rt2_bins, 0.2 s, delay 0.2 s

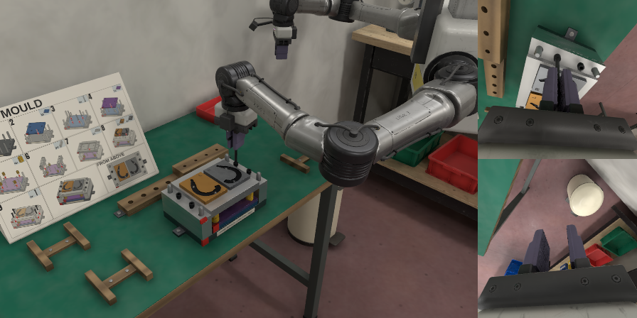R 523 -212 187, 0 1 -100, 28 -96 -1, 28. L 545 347 156, 0 0 -100, -94 34 0, 6. Base. Camera 312 1279 754, 19 -80 -56, -97 -24 1

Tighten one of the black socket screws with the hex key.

0 128 128 128 128 128 128 180 128 128 128 128 128 42 255 128 128 128
